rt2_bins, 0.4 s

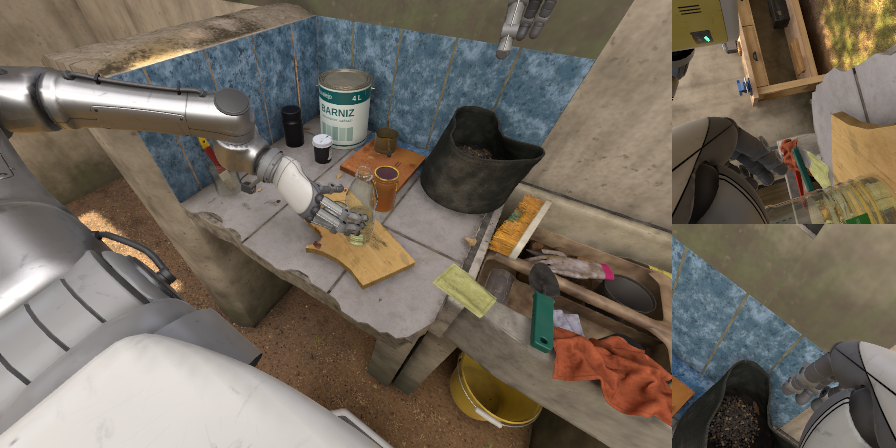R 658 108 384, 0 0 -100, 100 0 0, 104, tips 9 -10 133, 25 112 135, 7 113 135, -11 113 131. L 444 251 120, 70 -53 -48, 60 80 0, 95, tips 10 5 134, 25 -107 136, 7 -107 135, -12 -107 131. Camera 120 48 495, 55 38 -74, 57 -82 0

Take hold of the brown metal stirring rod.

0 128 128 128 128 128 128 0 128 128 128 128 128 128 128 128 128 128 128 128 111 141 139 128 128 128 21 128 128 128 128 128 128 128 128 128 128 128 128
